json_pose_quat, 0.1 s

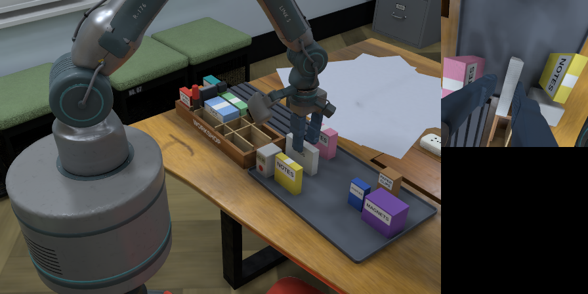R 422 -318 835, 0 1 -100, -93 36 0, 33. Base. Camera -513 -756 1556, 66 48 -58, 57 -82 -3
{"arm": {"position": [0.422, -0.318, 0.835], "rotation": [0.002, -0.566, 0.824, 0.003], "gripper": 0.033}, "base": [0.000, 0.000, 0.000]}

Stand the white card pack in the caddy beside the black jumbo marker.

{"arm": {"position": [0.423, -0.319, 0.835], "rotation": [0.002, -0.566, 0.824, 0.004], "gripper": 0.018}}
